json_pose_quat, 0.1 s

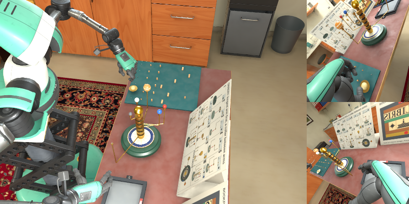R 296 -336 924, -8 88 -48, 96 -5 -27, 96, tips 15 -12 123, 21 106 124, 4 106 125, -13 107 122, -28 104 102. L 417 208 855, 1 0 -100, -65 76 0, 19, tips 16 -23 107, 17 -70 108, 6 -44 74, -10 -40 66, -21 -39 59. Base. Camera 493 -870 1869, 3 67 -74, 100 -7 -2
{"right": {"position": [0.296, -0.336, 0.924], "rotation": [0.428, -0.669, -0.539, -0.282], "gripper": 0.096, "thumb": [0.015, -0.012, 0.123], "index": [0.021, 0.106, 0.124], "middle": [0.004, 0.106, 0.125], "ring": [-0.013, 0.107, 0.122], "little": [-0.028, 0.104, 0.102]}, "left": {"position": [0.417, 0.208, 0.855], "rotation": [0.004, -0.349, 0.937, -0.001], "gripper": 0.019, "thumb": [0.016, -0.023, 0.107], "index": [0.017, -0.070, 0.108], "middle": [0.006, -0.044, 0.074], "ring": [-0.010, -0.040, 0.066], "little": [-0.021, -0.039, 0.059]}, "base": [0.000, 0.000, 0.000]}

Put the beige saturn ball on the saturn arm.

{"right": {"position": [0.296, -0.336, 0.923]}, "left": {"position": [0.412, 0.218, 0.824], "rotation": [0.002, -0.346, 0.938, -0.001], "gripper": 0.017, "thumb": [0.017, -0.024, 0.107], "index": [0.017, -0.070, 0.107], "middle": [0.006, -0.043, 0.075]}}
